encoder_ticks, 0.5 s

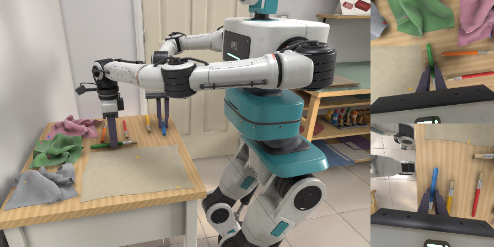R joints 77 55 -88 128 -101 88 -11, 345 -200 816, 0 0 -100, 100 -10 0, 15. L joints 83 -13 -89 41 83 -86 57, 536 -81 817, 0 0 -100, 6 -100 0, 14. Torso joints 309. Base. Camera 470 790 1270, -19 -89 -41, -98 21 0
2925,2670,1045,3506,895,3046,1924,15,2989,1898,1037,2514,2996,1065,2702,14,309,0,0,2048

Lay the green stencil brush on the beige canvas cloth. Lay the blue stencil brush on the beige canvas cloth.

2925,2670,1045,3506,895,3046,1924,10,3019,1911,1056,2539,3005,1029,2664,9,309,0,0,2048
